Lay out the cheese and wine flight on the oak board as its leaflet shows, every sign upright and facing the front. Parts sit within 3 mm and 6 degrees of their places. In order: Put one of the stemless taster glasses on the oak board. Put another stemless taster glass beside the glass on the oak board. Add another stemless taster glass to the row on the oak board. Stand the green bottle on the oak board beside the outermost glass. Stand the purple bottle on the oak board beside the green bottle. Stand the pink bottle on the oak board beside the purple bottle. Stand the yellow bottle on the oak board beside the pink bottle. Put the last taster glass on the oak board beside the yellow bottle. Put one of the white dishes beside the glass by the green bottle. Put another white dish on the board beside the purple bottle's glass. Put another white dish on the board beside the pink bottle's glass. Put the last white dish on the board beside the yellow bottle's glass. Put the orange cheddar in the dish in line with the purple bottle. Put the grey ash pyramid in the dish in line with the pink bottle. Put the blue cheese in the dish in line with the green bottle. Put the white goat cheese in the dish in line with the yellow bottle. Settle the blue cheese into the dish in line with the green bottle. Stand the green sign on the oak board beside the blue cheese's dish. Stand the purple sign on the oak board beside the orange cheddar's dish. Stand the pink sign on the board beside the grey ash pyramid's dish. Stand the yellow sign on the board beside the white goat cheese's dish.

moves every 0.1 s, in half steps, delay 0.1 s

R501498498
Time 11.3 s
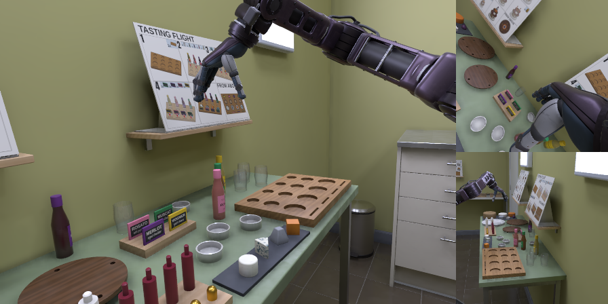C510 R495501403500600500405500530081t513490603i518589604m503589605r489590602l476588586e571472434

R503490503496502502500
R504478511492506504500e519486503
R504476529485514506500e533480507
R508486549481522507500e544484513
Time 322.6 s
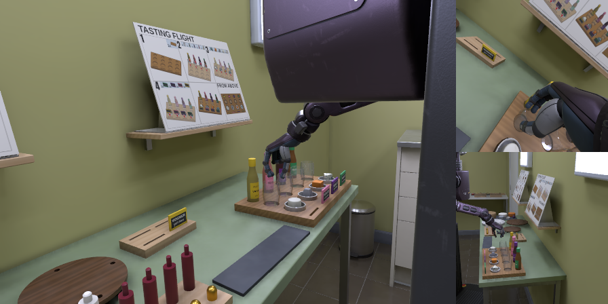C510 R524554441496600497418499558023t513522605i520557606m505557605r492534555l482533550e604491411

R383498451518498487500
R383498451518498487500
R383500448518498487500e380540517
R383502448518498487500e371532512
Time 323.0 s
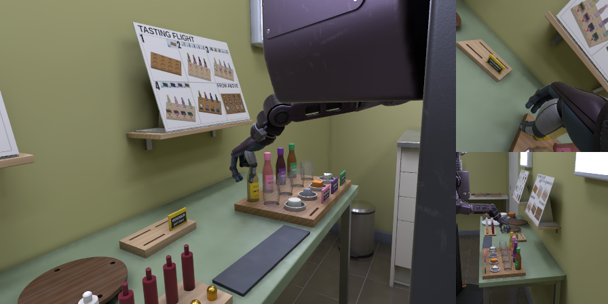C510 R502554432504600508418499557023t513522605i520557606m505557605r492534556l482533550e583501415

R385502449518498487500e367528502
R386506448518498487500e365526489
R388510449520498486500e364520476
R390516452520498486500e365516464
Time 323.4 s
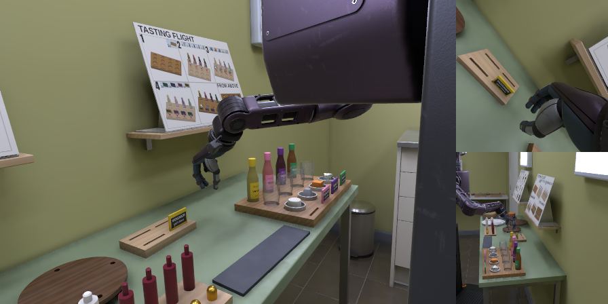C510 R480555422513597520417500556023t513522605i520557606m505557605r492534556l482533550e556506414

R406526462520498486500e382514458
R428534474518498487500e410512457
R459540491514498491500e446514467
R484540502510498496500e474514478
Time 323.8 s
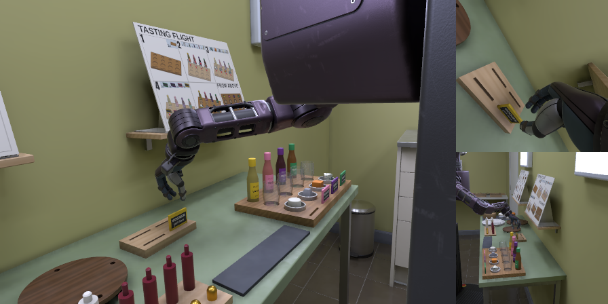C510 R463560417522592532416501555023t513522605i520557606m505557605r492534556l482533550e537508406

R500530506
hold
hold
hold
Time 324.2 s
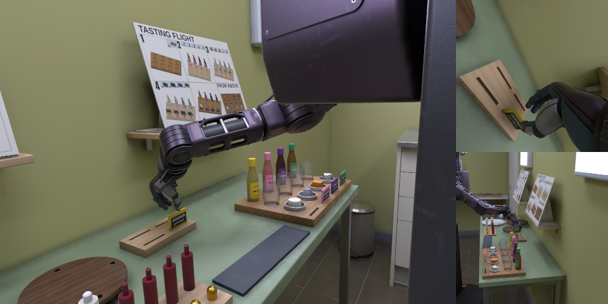C510 R462565418523591535416500554023t513522605i520557606m505557605r492534556l482533550e536509405

hold
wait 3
R499500499501500499500
R500500497
hold
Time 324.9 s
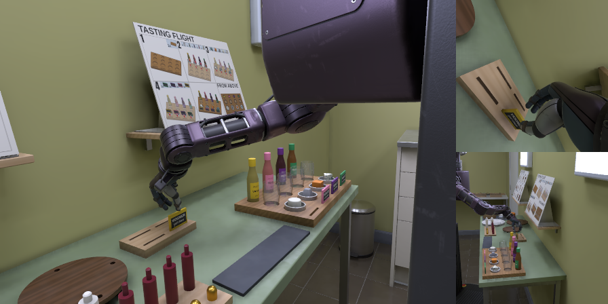C510 R462565418523590536416500554023t513522605i520557606m505557605r492534556l482533550e536509404

hold
hold
R503508503
R506520506499500501500
R509528508
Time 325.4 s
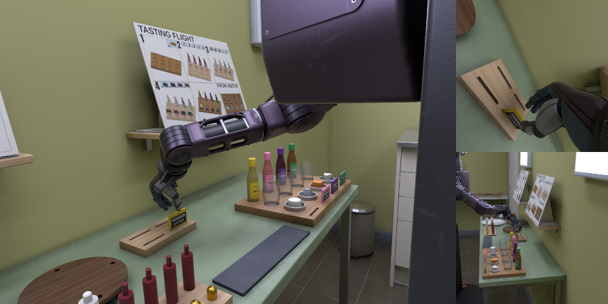C510 R462566418523590536416500554023t513522605i520557606m505557605r492534556l482533550e537510404

R509528508
R507522507
R503516506
R500510503
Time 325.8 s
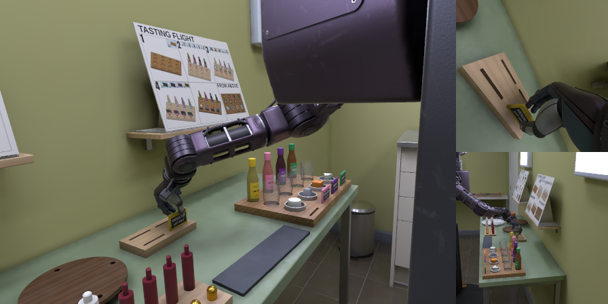C510 R464571420523591535416500554023t513522605i520557606m505557605r492534556l482533550e538512404

hold
hold
hold
Rt500506500i500493500m500495500
hold
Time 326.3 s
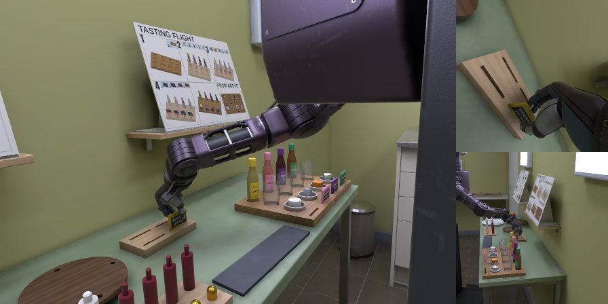C510 R464572420523591535416500554022t513522605i520557606m505556605r492534556l482533550e538512403

Rt500506500i500493500m500495500
Rt500505500i500492500m500495500
Rt499505500i500493500m500495500
Rt499505500i499493499m500495500
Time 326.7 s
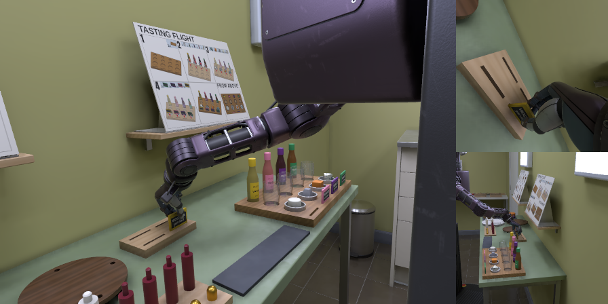C510 R464572420523591535416500554007t513529605i521547607m505550606r492534556l482533550e538512403

Rt500506500i499495499m500494500
Rt500501500m500494500
Rt501506498i499494498m500498499
Rt501514495i498491497m500497497r500500498l500500499
